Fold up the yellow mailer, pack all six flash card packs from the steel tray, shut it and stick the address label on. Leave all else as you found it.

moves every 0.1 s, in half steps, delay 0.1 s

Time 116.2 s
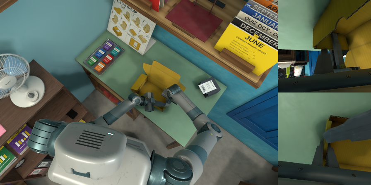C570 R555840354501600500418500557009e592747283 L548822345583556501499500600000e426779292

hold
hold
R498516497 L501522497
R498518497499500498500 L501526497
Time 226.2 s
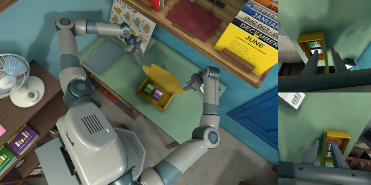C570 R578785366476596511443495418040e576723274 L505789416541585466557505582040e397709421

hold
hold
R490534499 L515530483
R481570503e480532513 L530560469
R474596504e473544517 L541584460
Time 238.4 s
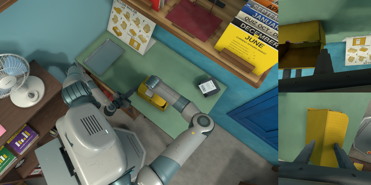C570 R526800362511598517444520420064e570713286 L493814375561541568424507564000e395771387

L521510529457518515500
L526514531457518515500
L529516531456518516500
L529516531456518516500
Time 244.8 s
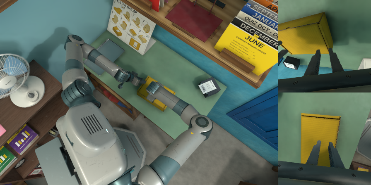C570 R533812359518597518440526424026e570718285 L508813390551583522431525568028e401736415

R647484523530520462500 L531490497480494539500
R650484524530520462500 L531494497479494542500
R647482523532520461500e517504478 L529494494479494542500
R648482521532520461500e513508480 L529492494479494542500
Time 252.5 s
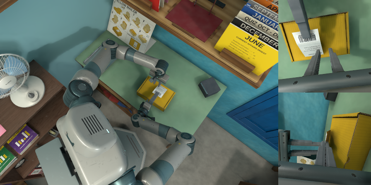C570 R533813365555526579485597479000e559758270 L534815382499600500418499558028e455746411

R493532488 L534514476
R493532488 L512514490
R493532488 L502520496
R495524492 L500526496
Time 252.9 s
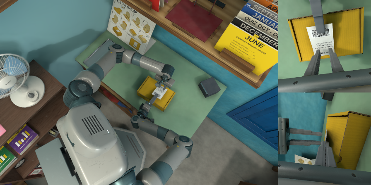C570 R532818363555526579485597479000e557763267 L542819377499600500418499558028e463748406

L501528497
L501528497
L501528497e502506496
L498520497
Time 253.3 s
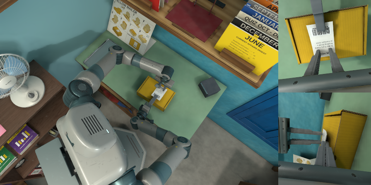C570 R532822363555526579485597479000e555765266 L542823377499600500418500558028e463750405

hold
hold
hold
R499496498500500500514
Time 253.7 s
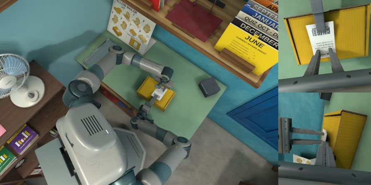C570 R532822363555526579485597479000e555765266 L542825377500600500418500558028e463750405

R499494498500500500510
R498494497
R497496495
R491492486
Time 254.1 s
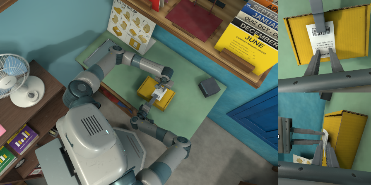C570 R532821363556526579485597479010e556765266 L542825377500600500418500558028e463750406

R486492474e501512478
R479492463e498526463
R480488453500500500520e502526458 L499506498
R489476438e515520445 L498496497
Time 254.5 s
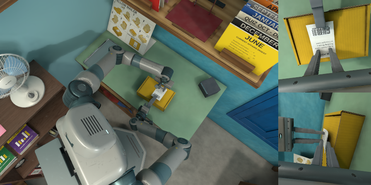C570 R530820360555526579485596479010e556766264 L542825377500600500418500558028e463750405

R502460421e529516423 L495484492
R521446402 L479484471
R534432393e557496391 L465488449
R549424391e562488381 L465504449
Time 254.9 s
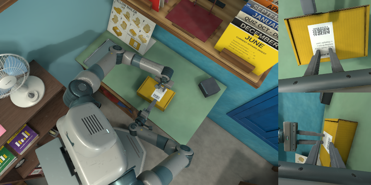C570 R529816349555527579485596478030e559769253 L541824376500600500418500558028e462750406

R561422393e567472382 L475518464
R571422399e572454389 L487520482
R575424408e572440400 L495512492
R557444433e554452428 L497494495
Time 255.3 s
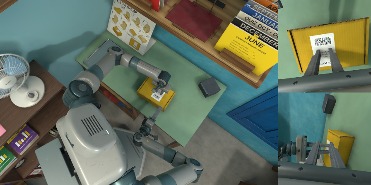C570 R537804332555527579484596478030e569765235 L537825370500600500418500558028e460752405

Re531470459 L493482488
L477482467
L464488450
L464506450
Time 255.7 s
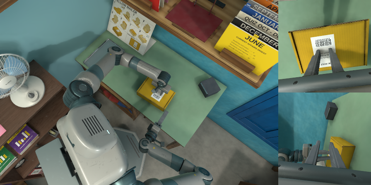C570 R544798324555527579485596478030e576759226 L536823368500600500418500558028e460752405

L473518465
L489520483
hold
hold
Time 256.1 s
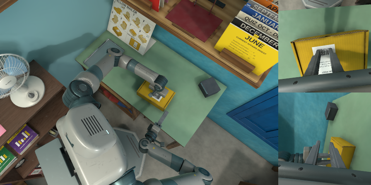C570 R544797324555526579485596479030e576759226 L532825362500600500418500558028e458754404

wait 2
R501498497
L498496497
L498474497
L493446500500500500532
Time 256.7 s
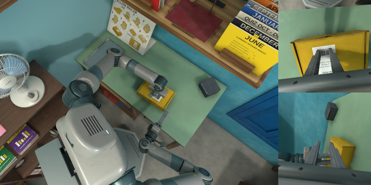C570 R544798324555526579485596479030e576759226 L532825362500600500418500558028e458755404

L487416506
L467404519
L445406532
L421414543
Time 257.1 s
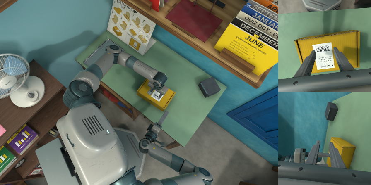C570 R545797324555526579485597479030e576759226 L529813364500600500418500558060e457751407

L405420552e413438553
L398424555
L394426557
R499498498 L409440548
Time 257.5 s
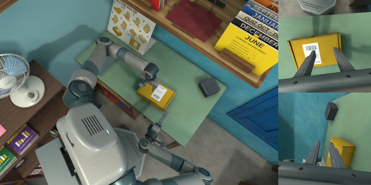C570 R544797324555526579485596479030e576759226 L515801372501600500418500557060e445742415

L441460530
hold
hold
hold
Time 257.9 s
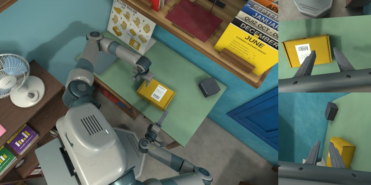C570 R544797324555526579485597479030e576759226 L506795377501600500418500558060e433734419

hold
hold
hold
hold
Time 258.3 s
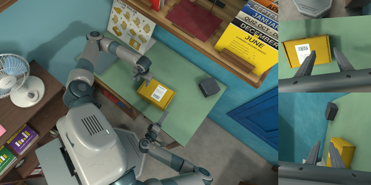C570 R544797324555526579485596479030e576759226 L506795378500600500418500558060e433734419

hold
hold
hold
hold
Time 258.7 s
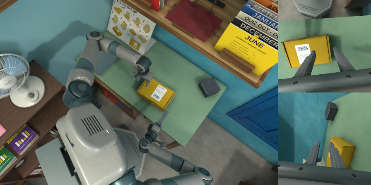C570 R544797324555526579485596479030e576759226 L506795378500600500418500558060e433734420

done
